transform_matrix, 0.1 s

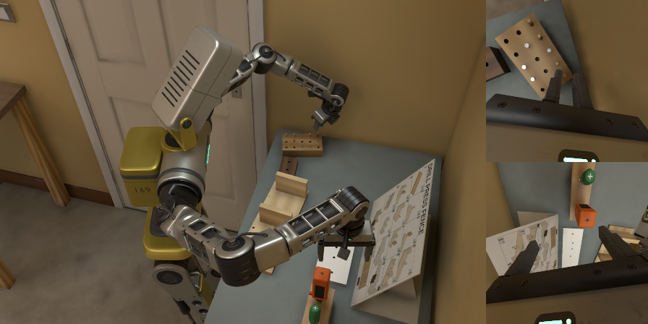R 470 -280 317, 0 0 -100, -100 0 0, 104. L 464 441 99, -26 28 -93, 72 69 1, 19. Base. Camera 302 -1019 1445, -6 69 -73, 100 4 -5
right matrix: -0.001 -1.000 0.002 0.470 -1.000 0.001 -0.002 -0.280 0.002 -0.002 -1.000 0.317; gripper: 0.104
left matrix: -0.643 0.722 -0.257 0.464 0.667 0.692 0.276 0.441 0.377 0.006 -0.926 0.099; gripper: 0.019
base: 0.000 0.000 0.000

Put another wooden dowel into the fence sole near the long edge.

left matrix: -0.643 0.722 -0.256 0.464 0.667 0.692 0.276 0.442 0.376 0.006 -0.927 0.077
